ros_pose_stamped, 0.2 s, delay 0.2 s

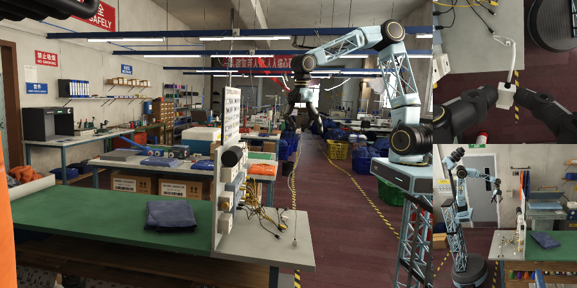R 567 12 573, -1 -3 -100, -96 29 0, 17, tips 0 -20 176, 30 94 176, 0 20 177, -30 95 176. Base. Camera 876 1412 702, 4 -99 -15, -100 -5 3
pose: {position: {x: 0.5673, y: 0.0117, z: 0.5729}, orientation: {x: 0.596, y: -0.803, z: 0.009, w: 0.014}}
gripper: {position: 0.0168}
thumb: {thumb_x: 0.0000, thumb_y: -0.0199, thumb_z: 0.1758}
index: {index_x: 0.0303, index_y: 0.0938, index_z: 0.1764}
middle: {middle_x: 0.0000, middle_y: 0.0201, middle_z: 0.1768}
ring: {ring_x: -0.0303, ring_y: 0.0950, ring_z: 0.1764}
base: {forward: 0.0000, left: 0.0000, turn_left: 0.000}

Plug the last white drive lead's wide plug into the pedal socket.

pose: {position: {x: 0.5663, y: 0.0093, z: 0.5782}, orientation: {x: 0.596, y: -0.803, z: 0.009, w: 0.014}}
gripper: {position: 0.0017}
thumb: {thumb_x: 0.0000, thumb_y: -0.0103, thumb_z: 0.1720}
index: {index_x: 0.0303, index_y: 0.0935, index_z: 0.1765}
middle: {middle_x: 0.0000, middle_y: 0.0066, middle_z: 0.1724}
ring: {ring_x: -0.0303, ring_y: 0.0953, ring_z: 0.1760}
base: {forward: -0.0002, left: 0.0000, turn_left: 0.000}
